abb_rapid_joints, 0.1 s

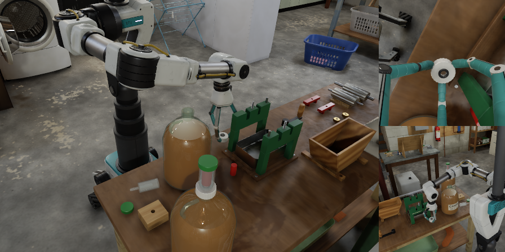R joints 98 4 -105 92 -96 75 -85, 458 146 38, 12 1 -99, 99 -11 12, 38, tips 0 -23 198, 23 14 199, -23 13 199. Torso joints 274. Camera 1047 -574 750, -59 55 -59, 67 75 2
MoveAbsJ [97.6,4.1,-104.7,91.9,-96.0,74.9,-84.5], vmax, fine, tool0;
g_MoveTo 37.9;
Set_thumb [0.0,-22.9,198.2];
Set_index [22.8,13.7,198.8];
Set_middle [-22.8,13.5,198.9];
Set_torso [273.7];

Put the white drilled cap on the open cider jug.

MoveAbsJ [102.7,7.1,-100.4,96.4,-90.9,78.2,-97.5], vmax, fine, tool0;
g_MoveTo 22.9;
Set_thumb [0.0,2.2,189.7];
Set_index [-11.1,-6.3,184.4];
Set_middle [11.5,-7.1,184.4];
